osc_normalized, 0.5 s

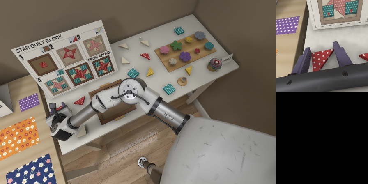R 244 736 23, 47 66 -59, 82 -58 1, 51. Base. Camera 143 273 814, 38 10 -92, 32 -95 3

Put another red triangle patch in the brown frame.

[0.123, -0.174, 0.207, 0.003, -0.001, -0.025, 0.25, 0.000, 0.000, 0.000]
